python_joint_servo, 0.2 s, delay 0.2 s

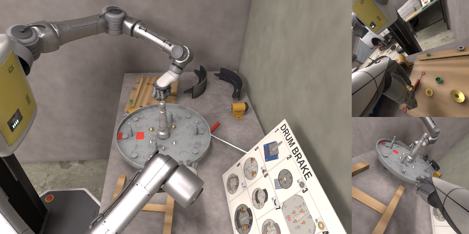R joints 41 45 -28 102 83 -80 -34, 633 -200 80, 0 1 -100, 18 98 1, 39, tips 31 105 101, 29 155 105, 5 166 110, -19 156 105. L joints 70 61 -79 82 125 -91 -116, 582 343 51, 0 0 -100, 83 56 0, 6, tips 17 -35 122, 18 -68 123, 7 -48 73, -11 -44 65. Torso joints 670. Base. Camera 588 -667 804, 4 76 -65, 100 -5 0
right.servo_j([0.711, 0.789, -0.490, 1.782, 1.456, -1.400, -0.594])
right.gripper.move(0.039)
right.move_thumb(0.031, 0.105, 0.101)
right.move_index(0.029, 0.155, 0.105)
right.move_middle(0.005, 0.166, 0.110)
right.move_ring(-0.019, 0.156, 0.105)
left.servo_j([1.229, 1.068, -1.371, 1.426, 2.175, -1.586, -2.021])
left.gripper.move(0.006)
left.move_thumb(0.017, -0.035, 0.122)
left.move_index(0.018, -0.068, 0.123)
left.move_middle(0.007, -0.048, 0.073)
left.move_ring(-0.011, -0.044, 0.065)
torso.move(0.670)
base.move(0.000, 0.000, 0.000)

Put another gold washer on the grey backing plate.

right.servo_j([0.711, 0.790, -0.490, 1.781, 1.457, -1.401, -0.595])
right.gripper.move(0.038)
right.move_middle(0.005, 0.162, 0.114)
right.move_ring(-0.019, 0.156, 0.106)
left.servo_j([1.291, 1.053, -1.347, 1.531, 2.185, -1.641, -1.978])
left.gripper.move(0.000)
left.move_thumb(0.017, -0.039, 0.121)
left.move_index(0.019, -0.064, 0.123)
left.move_ring(-0.011, -0.044, 0.064)
